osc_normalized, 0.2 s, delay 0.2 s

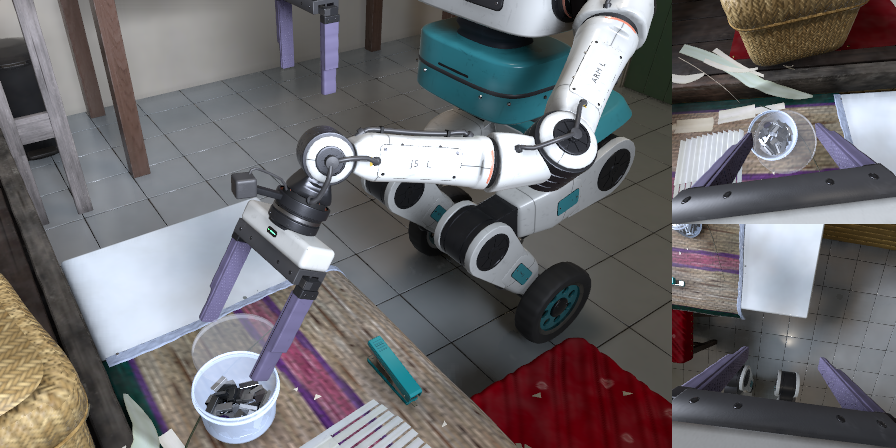R 410 -75 267, 0 0 -100, 0 -100 0, 128. L 728 275 103, 56 5 -83, 10 -100 0, 114. Camera 908 782 662, -44 -68 -59, -84 55 0

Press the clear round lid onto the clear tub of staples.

[0.000, 0.000, 0.000, 0.000, 0.000, 0.000, -1.00, 0.013, 0.018, -0.046, 0.000, 0.000, 0.000, -0.68]
